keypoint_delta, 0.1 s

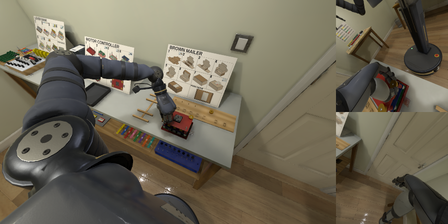R 545 287 -116, 0 100 0, 62 0 78, 96, tips 15 -12 123, 21 106 124, 4 106 125, -13 107 122, -28 104 102. L -19 528 393, -1 100 3, -50 -4 87, 16, tips 16 -32 124, 24 -63 125, 6 -64 125, -10 -42 56, -22 -42 51. Base. Head 38 50. Camera 619, 0 77 64, 100 0 0

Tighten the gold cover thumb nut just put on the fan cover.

R501501500499499500499499500 L501499500520501488485500509t498475490i498513495m500514494r500500500l501500500 B500500500 E499500
